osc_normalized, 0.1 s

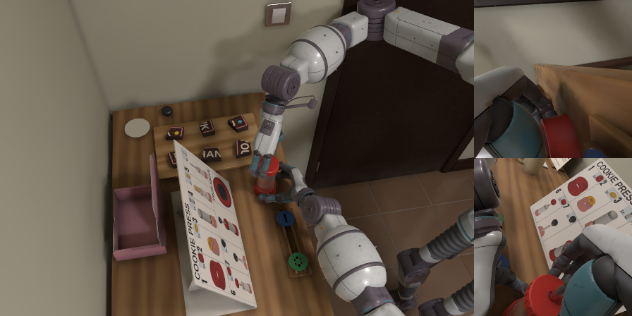R 625 -303 1012, -1 -1 -100, 60 80 -1, 60, tips 19 15 153, 30 97 154, 5 94 154. L 615 -304 888, 75 -43 -50, 50 87 0, 63, tips 22 -13 154, 30 -97 155, 6 -96 154. Base. Camera 845 412 2022, -11 -59 -80, -98 18 0

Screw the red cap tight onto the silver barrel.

[0.001, 0.000, 0.005, 0.006, 0.000, -0.208, 0.24, 0.000, 0.000, 0.000, 0.000, 0.000, 0.000, 0.000, 0.000, 0.000, 0.000, 0.000, 0.000, 0.000, 0.000, 0.000, 0.19, 0.000, 0.000, 0.000, 0.000, 0.000, 0.000, 0.000, 0.000, 0.000, 0.000, 0.000, 0.000]
